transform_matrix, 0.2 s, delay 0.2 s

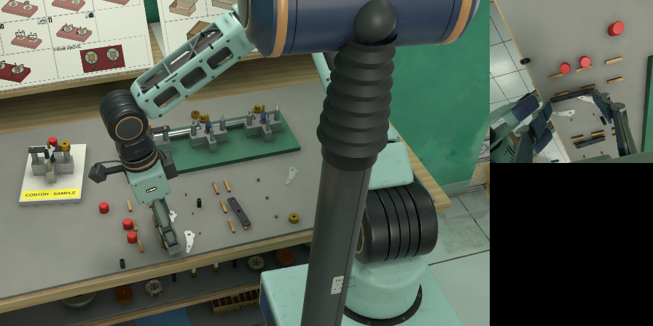R 319 283 32, 1 -20 -98, 100 7 0, 88. Camera -565 379 979, 72 -20 -66, -24 -97 2
matrix: -0.066 0.998 0.013 0.319 0.976 0.067 -0.205 0.283 -0.205 -0.001 -0.979 0.032; gripper: 0.088

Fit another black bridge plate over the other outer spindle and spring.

matrix: -0.070 0.997 0.013 0.319 0.976 0.072 -0.205 0.283 -0.205 -0.001 -0.979 0.030; gripper: 0.076
